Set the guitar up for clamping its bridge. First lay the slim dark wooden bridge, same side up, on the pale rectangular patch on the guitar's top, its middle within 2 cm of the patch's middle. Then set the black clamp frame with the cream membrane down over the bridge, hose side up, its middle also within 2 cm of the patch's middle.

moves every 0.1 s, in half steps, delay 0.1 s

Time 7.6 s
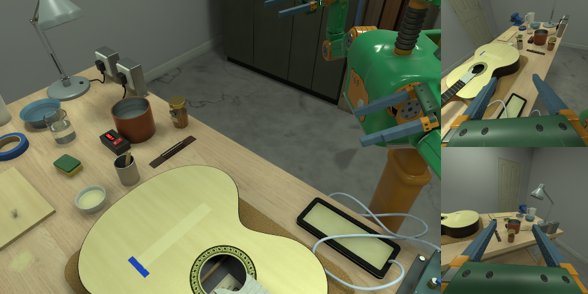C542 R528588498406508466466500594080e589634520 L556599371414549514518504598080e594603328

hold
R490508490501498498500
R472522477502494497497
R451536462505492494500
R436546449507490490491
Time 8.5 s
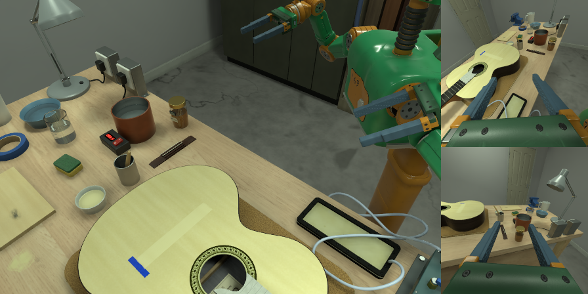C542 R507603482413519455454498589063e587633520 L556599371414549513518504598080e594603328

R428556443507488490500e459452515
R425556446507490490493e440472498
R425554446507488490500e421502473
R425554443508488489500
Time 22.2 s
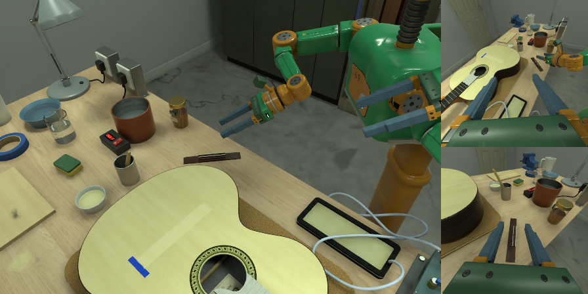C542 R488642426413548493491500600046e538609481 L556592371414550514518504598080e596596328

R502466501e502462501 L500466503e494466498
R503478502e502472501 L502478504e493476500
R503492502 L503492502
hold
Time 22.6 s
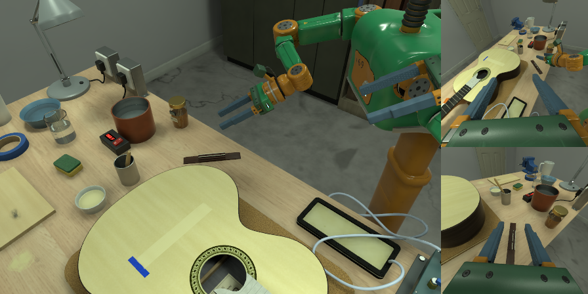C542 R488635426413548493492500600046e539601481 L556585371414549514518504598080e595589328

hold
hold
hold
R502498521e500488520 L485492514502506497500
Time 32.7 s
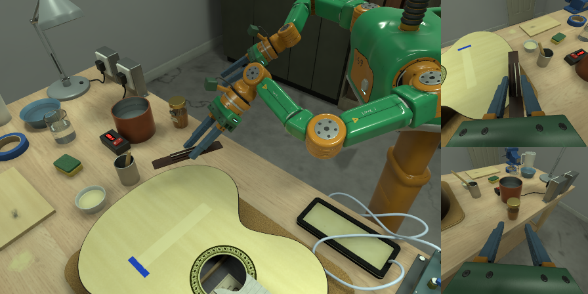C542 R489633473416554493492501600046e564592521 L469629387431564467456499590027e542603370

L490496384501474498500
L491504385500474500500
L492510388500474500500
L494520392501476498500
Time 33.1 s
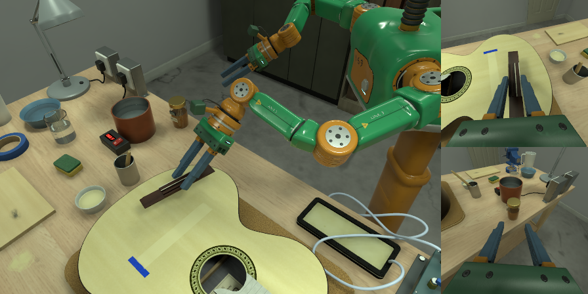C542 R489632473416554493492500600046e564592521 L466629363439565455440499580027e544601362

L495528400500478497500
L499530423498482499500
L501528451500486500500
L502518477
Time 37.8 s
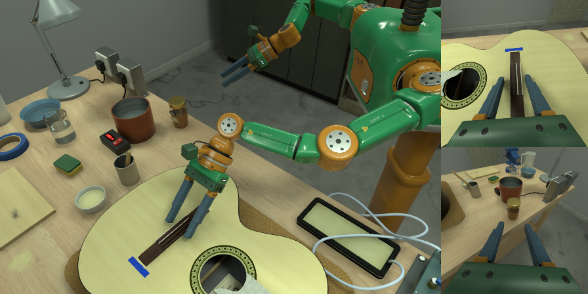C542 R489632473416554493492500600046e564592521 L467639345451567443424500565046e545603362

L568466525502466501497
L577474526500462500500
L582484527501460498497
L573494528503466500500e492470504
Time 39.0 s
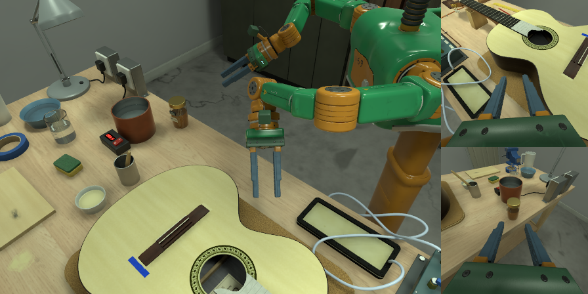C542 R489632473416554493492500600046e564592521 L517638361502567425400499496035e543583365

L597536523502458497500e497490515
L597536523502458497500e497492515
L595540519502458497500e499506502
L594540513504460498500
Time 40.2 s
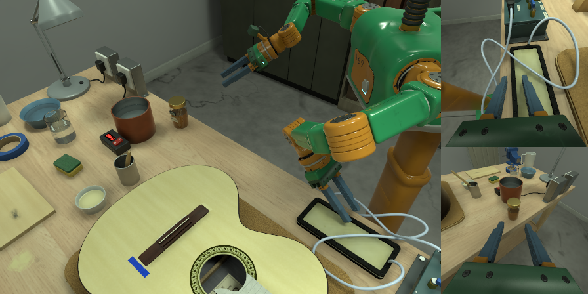C542 R489632473416554493492500600046e564592521 L567661363554567448431500428032e547590355

hold
L503500500
hold
L507504497
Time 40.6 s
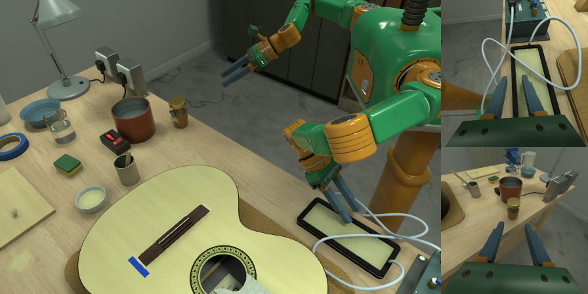C542 R489633473416554493492500600046e564592521 L567661363554567449431500428032e547591354

L508508496500502500500
L507508497
L507510497
L506510499
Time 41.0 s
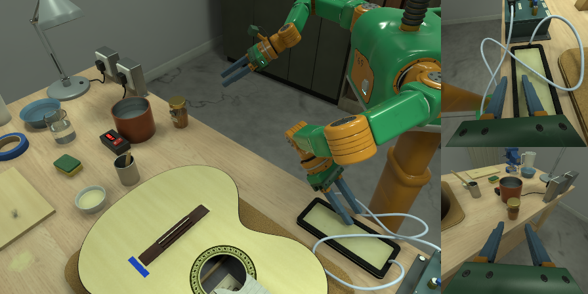C542 R489632473416554493492500600046e564592521 L568662362554567448430500428032e547591354

L503510500
L503512500
L503512500499502502500
L503500500500500500500
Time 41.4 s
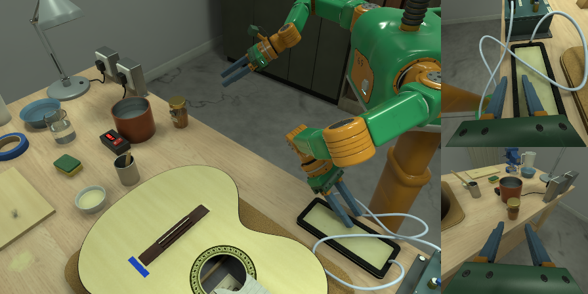C542 R489632473416554493492500600046e564592521 L568664362554566448430500428032e547593355

L501500498
L500500497502500501500
L501500498
hold
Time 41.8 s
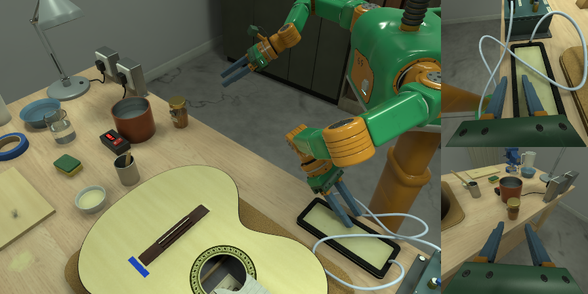C542 R489633473416554493492500600046e564592521 L568664362553567448430500428032e547593355

hold
L503502500
L503502500500500500468
hold
hold
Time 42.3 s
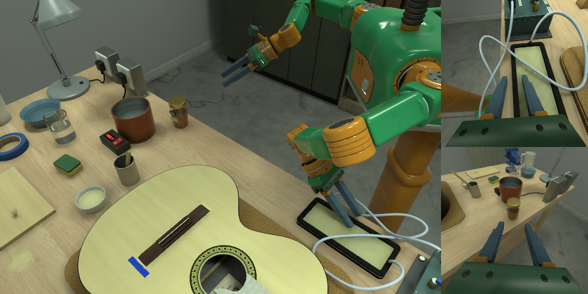C542 R489632473416554493492500600046e564592521 L568664362553567448430500428032e547593355

L501502498
hold
hold
hold
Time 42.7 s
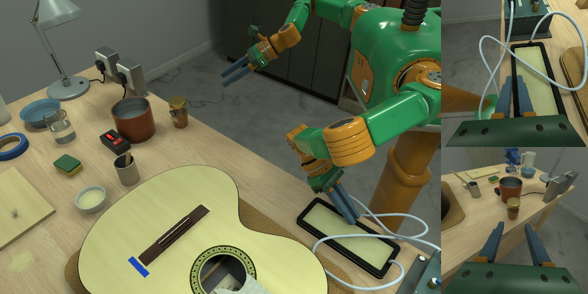C542 R489632473416554493492500600046e564592521 L568664362553567448430500428011e547593355

hold
L502498501502502501500
L496474505502506501500
L490446507500512500500
L489434509498514499500
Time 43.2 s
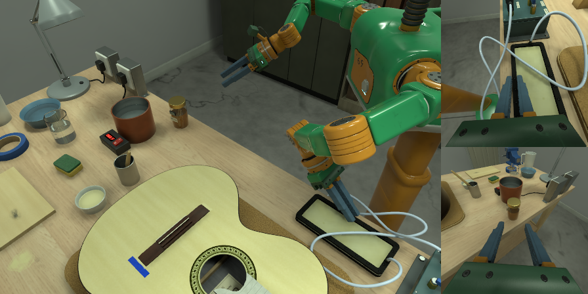C542 R489632473416554493492500600046e564592521 L567661363551568447428500431011e547591355

L488440506498514499500
L493464503
L500486500
L501498498498500499500
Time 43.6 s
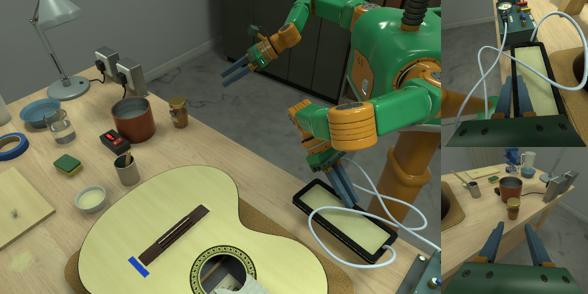C542 R489632473416554493492500600046e564592521 L565650364547567443423500437011e547585355

hold
hold
L503498502
hold
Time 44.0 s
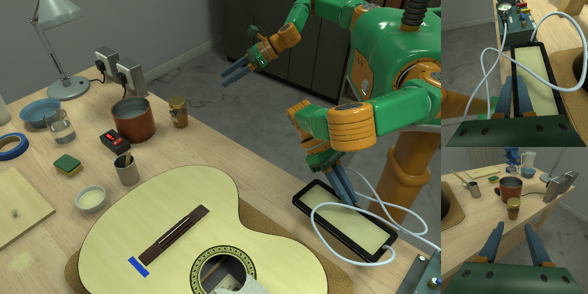C542 R489632473416554493492500600046e564592521 L564651364547567442422500437011e547585355

hold
hold
L488474496498508499500
L471448492498518499500
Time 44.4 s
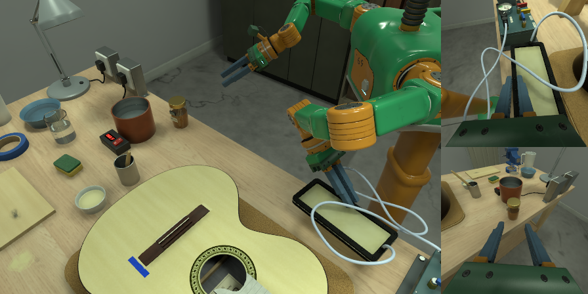C542 R489632473416554493492500600046e564592521 L564650364547567442422500437011e547585356

L459428488497528500500e505444514
L449418485497534500500e511424523
L440418484497536500500e516424522
L434424479497536500500e520434520
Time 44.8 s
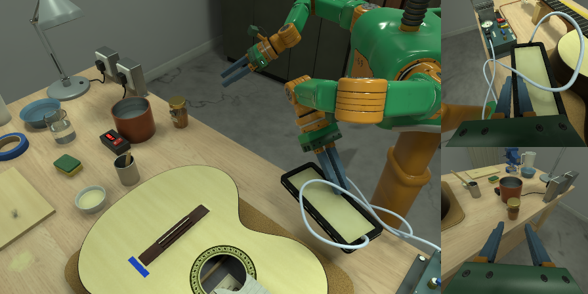C542 R489633473416554493492500600046e564592521 L554634361533567433410500456011e549573358

L428434477497536500500e520446520
L423442477496538502500e520458517
L419450476496538502500e514474508
L416454476497538500500e510488500
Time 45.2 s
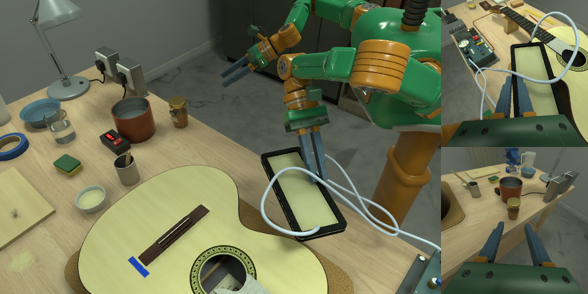C542 R489632473416554493492500600046e564592521 L537620357514567427402501481011e554561361

L414460475498538503500e508494496
L414464475498540503500e506496495
L413468474498538503500e504500495
L412470476498538503500
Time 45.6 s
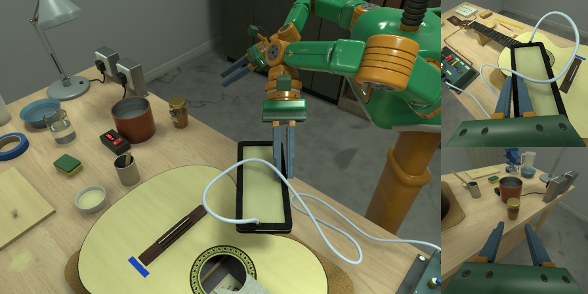C542 R489632473416554493492500600046e564592521 L519612352494567426400501509011e556559360

L412472476498538503500
L412472476498538503500
L410474477498538503500
L410474477496540505500
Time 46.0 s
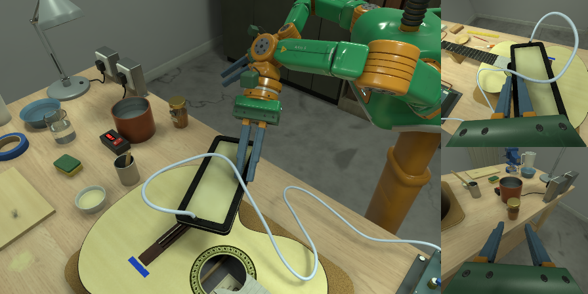C542 R489632473416554493492500600046e564592521 L499607347475568431406501535011e556560358

L412476476496538505500e487524491
L413480477498538503500
L422502475496536502500
L434528475496530505500
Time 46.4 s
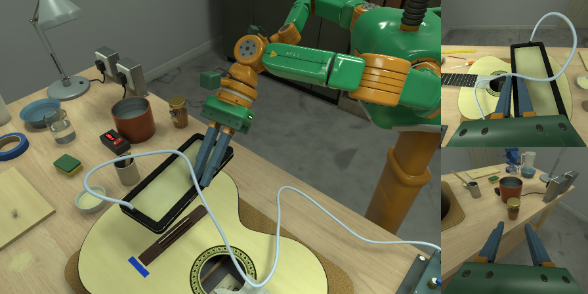C542 R489632473416554493492500600046e564591521 L479603342457568441420501560011e553564357

L465564480498518503500
L495592486499510502500
L507600493
L509594494
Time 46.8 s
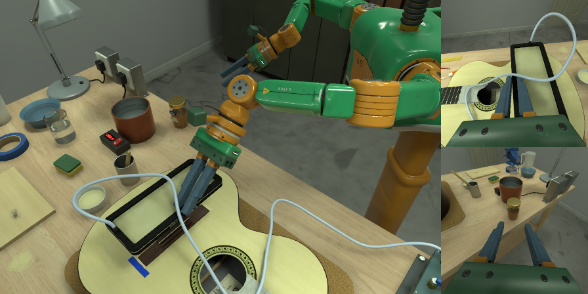C542 R489633473416554493492500600046e564592521 L473619338449566445428501569011e552572354

L508574499
L506548502
L504522501
L504504501
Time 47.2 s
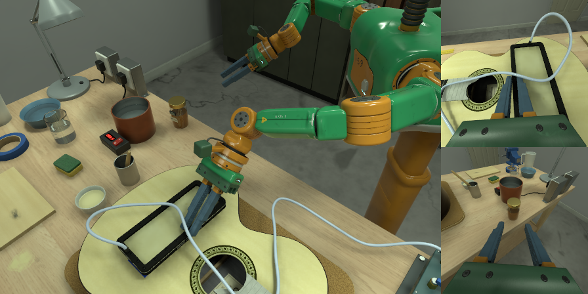C542 R489632473416554493492500600046e564591521 L473633337449567446428501569011e550579352

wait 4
L502498501
hold
hold
L503498502
L502502501
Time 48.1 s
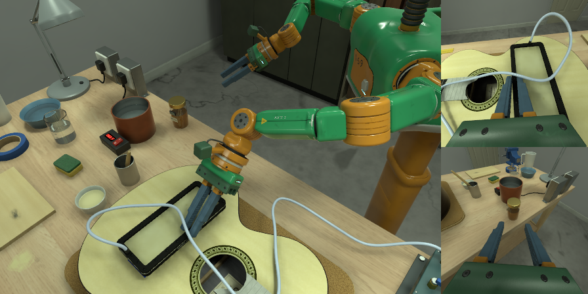C542 R489632473416554493492500600046e564592521 L473633337449567446428501569011e550579352

L500506500500502503500
L500508500
L503508500
L504508501
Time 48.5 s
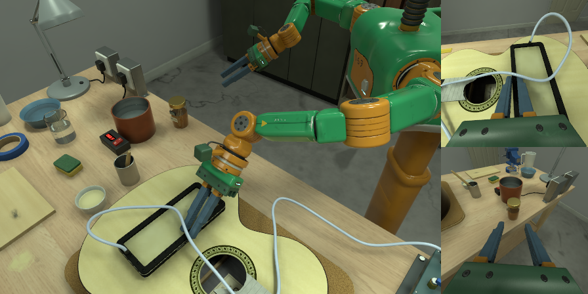C542 R489632473416554493492500600046e564592521 L473635337448567446428500570011e550580352

L504510501
L503510502
L502508501
L502508501
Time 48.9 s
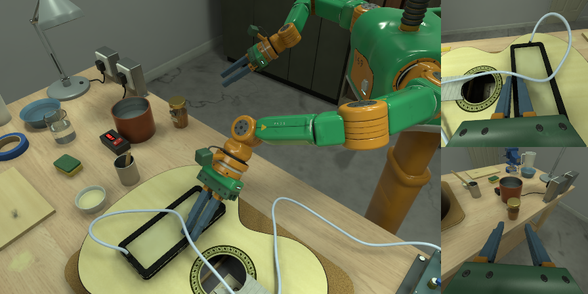C542 R489632473416554493492500600046e564592521 L473637337448567446428500569011e550581352

L504508501
L504510501
L504498501
hold
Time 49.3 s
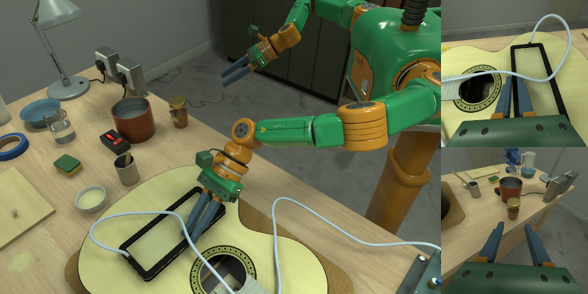C542 R489632473416554493492500600046e564591521 L473639337448566446428500569011e550582352

hold
hold
hold
hold
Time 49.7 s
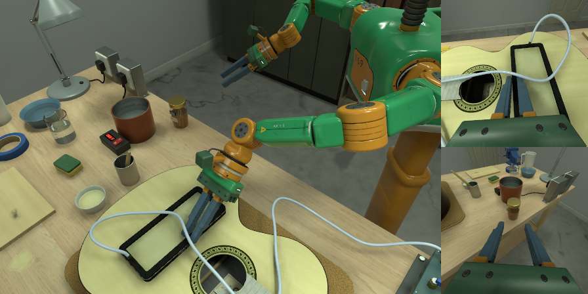C542 R489633473416554493492500600046e564592521 L473639337448566446428500570011e550582352

L503498502502500501515
L502500501
L503500500500500500500
hold
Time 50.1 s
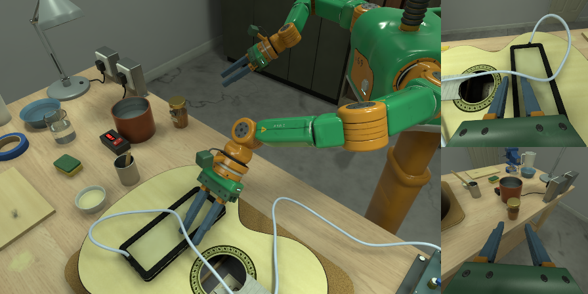C542 R489632473416554493492500600046e564592521 L473639337448566447428499570026e550582352

hold
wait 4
L504500498
hold
hold
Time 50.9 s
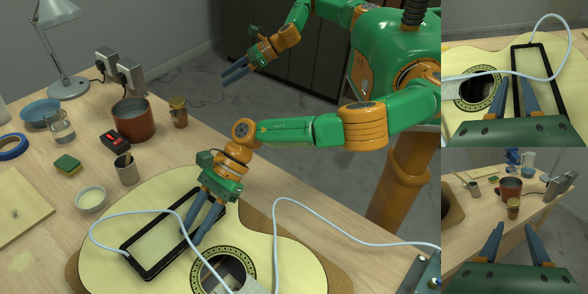C542 R489632473416554493492500600046e564592521 L473639337448566446428500570026e550582352

L504496501
L515482511
L525464523e510488490
L537444537e515482486
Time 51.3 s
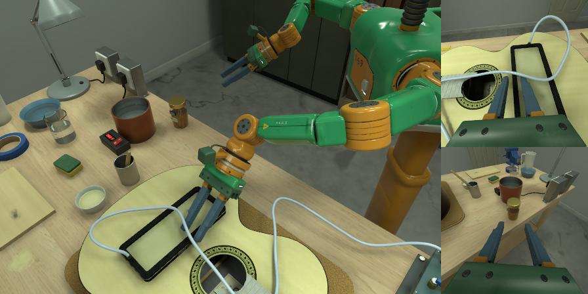C542 R489633473416554493492500600046e564592521 L475636339448566447428500570026e550581351

L547432544e516468492
L548428547501498498500
L544432544
L536448536
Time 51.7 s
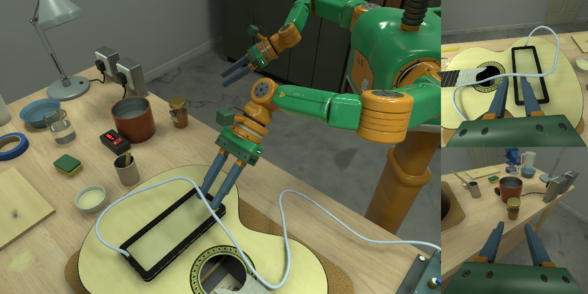C542 R489632473416554493492500600046e564591521 L484621348448567447428499570026e555574348

L524466522
L513482509
L506494502500500500500
hold
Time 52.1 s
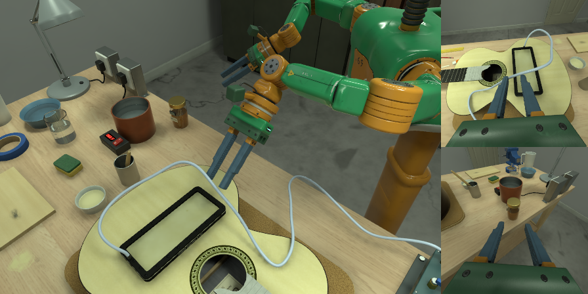C542 R489633473416554493492500600046e564591521 L488615352448567446428500569026e556570349

hold
hold
hold
hold
L505496504
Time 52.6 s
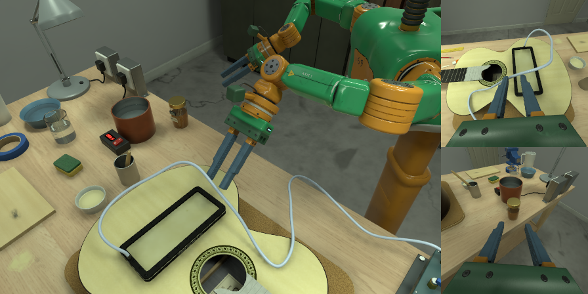C542 R489632473416554493492500600046e564591521 L488615352448567446428500569026e556570349

L517484514
L531470529
L543454543
L551448552
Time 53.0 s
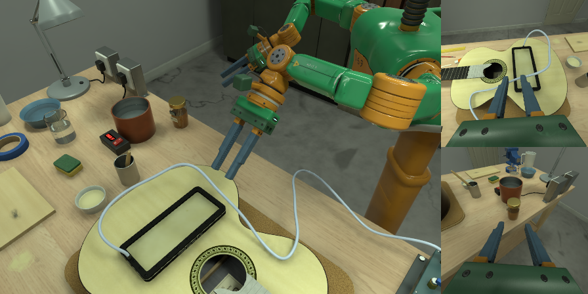C542 R489633473416554493492500600046e564591521 L492611357448566446428500570026e557568349

L544456544501500498500
L531470529
L517484514
hold
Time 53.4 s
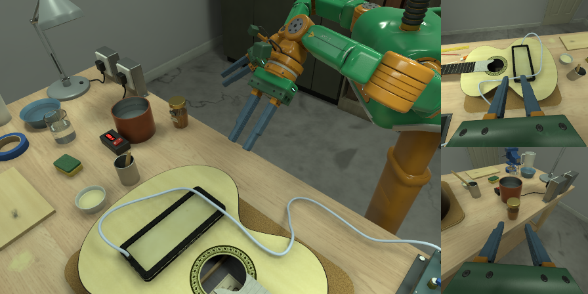C542 R489632473416554493492500600046e564591521 L500602365448566447428500570026e558563353

hold
hold
hold
hold
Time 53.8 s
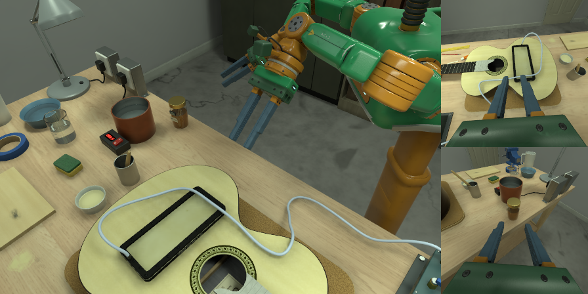C542 R489633473416554493492500600046e564591521 L500602365448567447428500570026e558562353

hold
hold
hold
hold
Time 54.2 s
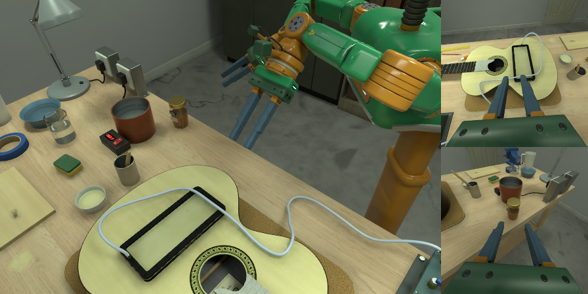C542 R489632473416554493492500600046e564591521 L500602365448567447428500570026e558562353

hold
hold
hold
hold
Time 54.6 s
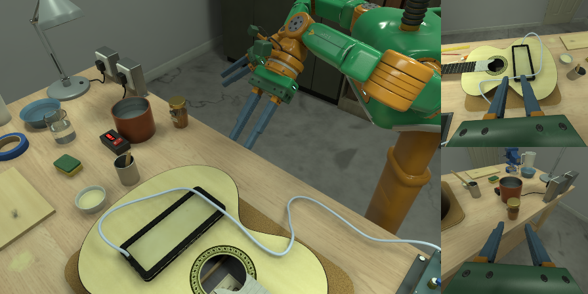C542 R489632473416554493492500600046e564591521 L500602365448567447428500570026e558562353

done
